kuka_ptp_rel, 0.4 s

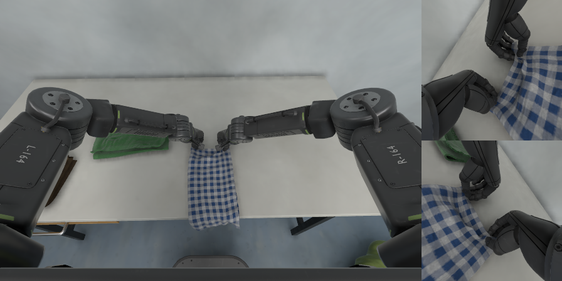R joints 80 19 -125 79 54 -34 65, 544 -54 812, -15 -6 -99, 90 41 -16, 0, tips 14 37 101, 18 50 104, 4 50 104, -11 49 102, -23 51 92. L joints 80 18 -125 77 57 -32 60, 550 56 812, -15 7 -99, -88 44 16, 0, tips 14 -40 100, 18 -48 103, 3 -49 104, -11 -49 103, -23 -50 92. Torso joints 794. Base. Head 0 54. Camera 127 0 1454, 58 0 -81, 0 -100 0

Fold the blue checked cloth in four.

R: PTP_REL {A1 0.91, A2 -0.63, A3 -0.60, A4 -0.56, A5 5.86, A6 -0.62, A7 -4.01}
R: SET_thumb({thumb_x 0.2, thumb_y 2.9, thumb_z -0.4})
R: SET_index({index_x 0.0, index_y -2.5, index_z -0.6})
R: SET_middle({middle_x 0.0, middle_y -1.6, middle_z 0.7})
R: SET_ring({ring_x 0.0, ring_y -1.9, ring_z 0.0})
R: SET_little({little_x -0.5, little_y -2.7, little_z 0.0})
L: PTP_REL {A1 0.04, A2 -0.34, A3 0.87, A4 -0.69, A5 5.14, A6 -2.05, A7 -4.79}
L: SET_thumb({thumb_x 0.3, thumb_y -2.2, thumb_z -0.6})
L: SET_index({index_x -0.5, index_y 2.2, index_z -0.1})
L: SET_middle({middle_x 0.0, middle_y 3.3, middle_z -0.6})
L: SET_ring({ring_x 0.0, ring_y 2.7, ring_z 0.0})
L: SET_little({little_x 0.0, little_y 2.3, little_z 0.0})
SET_torso({t1 -1.0})
